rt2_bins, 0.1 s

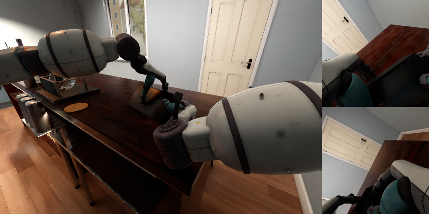R 669 294 61, 48 88 0, 84 -46 -27, 19, tips 22 38 154, 30 77 155, 6 77 154. L 721 406 45, 1 0 -100, -97 24 -1, 119, tips 22 18 148, 29 -121 156, 6 -125 154. Camera 251 52 270, 74 51 -43, 57 -82 0

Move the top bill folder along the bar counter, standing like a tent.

0 128 128 128 128 128 128 219 128 129 128 128 128 128 128 128 128 128 128 129 128 128 128 0 128 128 128 129 129 129 128 128 128
